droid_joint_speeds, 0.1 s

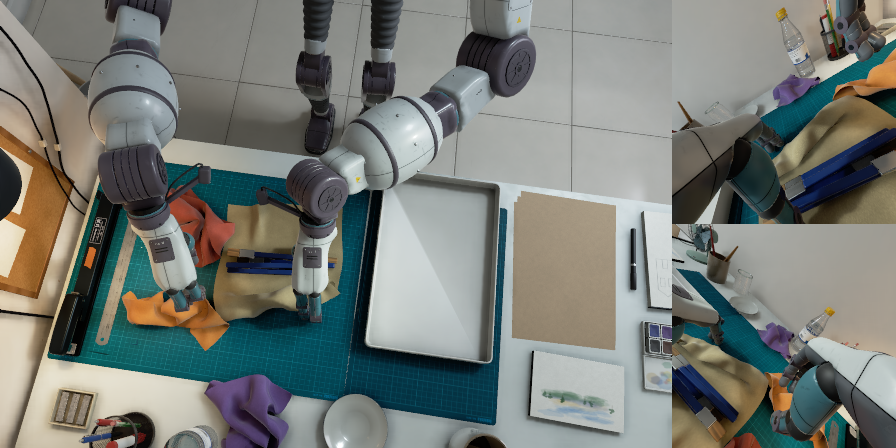R joints 44 25 -22 92 31 -72 4, 782 -204 114, 1 0 -100, 95 30 1, 40, tips 21 28 153, 29 88 154, 6 88 155. L joints 47 15 -48 88 3 -77 55, 745 7 24, 0 1 -100, -99 -14 0, 119, tips 21 13 152, 30 -129 154, 6 -129 155. Torso joints 530. Base. Camera 924 78 1038, -29 -3 -96, -14 99 1

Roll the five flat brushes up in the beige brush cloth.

[0.00, 0.00, 0.00, 0.01, 0.00, 0.00, 0.00, 0.66, 0.000, 0.000, 0.000, 0.000, 0.000, 0.000, 0.000, 0.000, 0.000, 0.03, 0.01, 0.03, 0.11, 0.03, -0.12, -0.03, 0.00, 0.000, 0.000, 0.000, 0.000, 0.000, 0.000, 0.000, 0.000, 0.000, 0.000, 0.000, 0.000, 0.00]
